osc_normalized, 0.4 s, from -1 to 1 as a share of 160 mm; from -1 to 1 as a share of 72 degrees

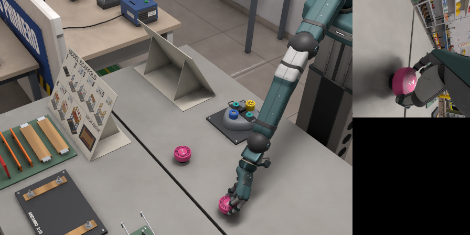R 738 236 43, 40 -30 -86, 59 81 0, 39, tips 15 11 124, 15 86 126, 7 43 67. Base. Camera 1435 915 1269, -43 -62 -66, -82 57 0

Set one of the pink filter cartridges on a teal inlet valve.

[-0.110, -0.144, 0.175, 0.003, 0.004, -0.022, 0.50, 0.000, 0.000, 0.000, 0.000, 0.000, 0.000, 0.000, 0.007, -0.020, 0.000, 0.000, 0.000]
